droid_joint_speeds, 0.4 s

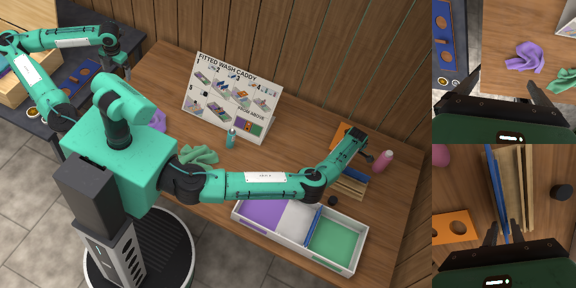R joints 89 63 -107 53 100 -75 79, 622 -688 68, 0 0 -100, -100 0 0, 29. L joints 109 69 -92 128 105 -98 59, 425 310 275, -1 0 -100, -1 -100 0, 110. Torso joints 618. Base. Camera -463 -546 1562, 51 21 -84, 47 -88 6

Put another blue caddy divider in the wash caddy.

[-0.01, -0.01, 0.00, -0.01, 0.01, 0.00, -0.01, 1.00, 0.00, 0.00, 0.00, 0.00, 0.00, 0.00, 0.00, 0.00, 0.000, 0.000, 0.000, 0.000]
